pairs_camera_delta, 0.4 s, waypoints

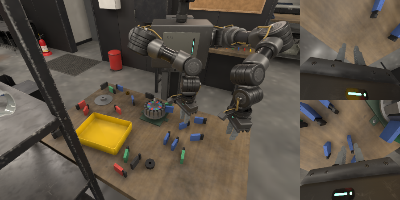R 176 97 820, 1 80 60, -43 -53 72, 25. L 356 152 703, 1 80 60, -6 -60 80, 25. Base. Camera 641, -1 -80 -60

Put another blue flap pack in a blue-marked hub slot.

R: position x=-1 y=+33 z=+25 rotation rx=+0.1 ry=-0.2 rz=-0.1 | L: position x=+0 y=+0 z=+0 | base forward=+0 left=+0 turn_left=+0.0
